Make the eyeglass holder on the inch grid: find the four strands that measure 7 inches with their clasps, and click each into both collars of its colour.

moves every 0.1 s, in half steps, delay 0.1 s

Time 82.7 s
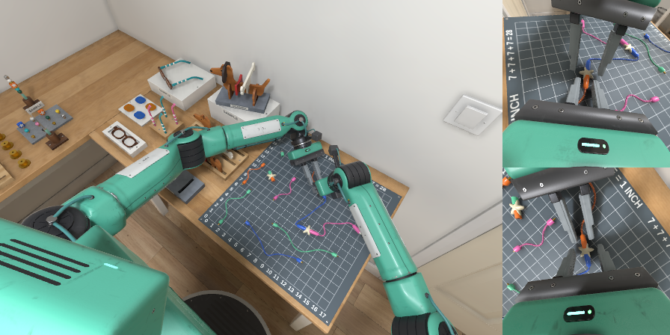C556 R556700366486591538593499537043e588664255 L551705373534558426409501458023e448659374

R538410459512494505500
R543406456513494507483
R541408464514494508500 L499494499
R530422482517492508500 L497490500
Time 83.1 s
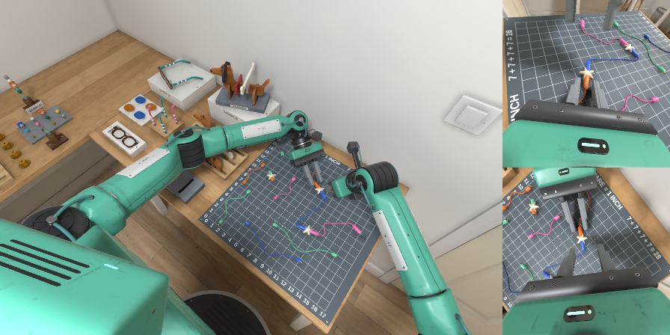C556 R563684358481588544592499540036e594660247 L551705373534558426409501458023e448659374

R507446520517492508500 L493478505
R485472557516492509500 L486468509503502500500
R464500586514492508500 L468460511510504504500
R457520594514494508500 L445462512520508508500
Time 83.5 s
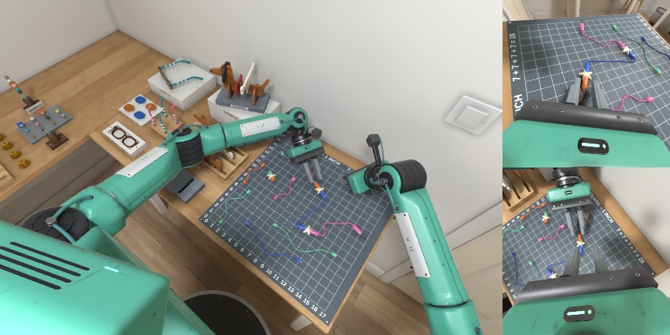C556 R566672361473580553589500545026e595658246 L550701374534559427409501458023e447658375

R450538590516494509500 L427468512527510512500
R447550584516494509500 L417478511532514513523
R447560582517494508500 L411492511535514513500
R448560583517494508500 L411502511536514511500
